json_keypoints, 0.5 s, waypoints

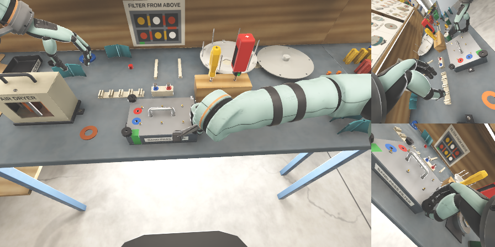R 441 -55 918, 1 0 -100, 100 9 1, 16, tips 9 25 104, 21 55 105, 5 52 104. L 563 260 1054, -1 0 -100, -45 89 1, 40, tips 13 -13 105, 20 -66 105, 5 -66 105. Base. Head -3 46. Camera 145 -5 1347, 59 -3 -81, -5 -100 1
{"right": {"points": [439.5, -54.5, 1038.3, 422.5, -56.2, 918.2, 458.6, -52.9, 918.5], "thumb": [8.8, 24.7, 103.6], "index": [20.5, 55.3, 104.8], "middle": [4.9, 51.8, 104.1]}, "left": {"points": [563.5, 259.7, 1173.6, 549.5, 287.2, 1053.8, 576.3, 233.4, 1053.4], "thumb": [13.2, -13.0, 104.7], "index": [19.6, -65.7, 105.1], "middle": [5.2, -65.8, 105.2]}, "base": [0.0, 0.0, 0.000], "head": [-0.048, 0.801]}

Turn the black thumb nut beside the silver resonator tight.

{"right": {"points": [440.5, -52.2, 1038.7, 420.4, -54.5, 918.8, 460.2, -51.0, 918.7], "thumb": [8.7, 22.4, 103.8], "index": [20.6, 57.7, 104.9], "middle": [4.9, 54.6, 104.2]}, "left": {"points": [563.5, 261.1, 1173.2, 549.6, 288.8, 1053.4, 576.4, 234.5, 1053.0], "thumb": [13.4, -12.9, 104.6], "index": [20.6, -65.4, 105.1], "middle": [4.6, -66.7, 105.1]}, "base": [-0.6, 0.8, 0.000]}
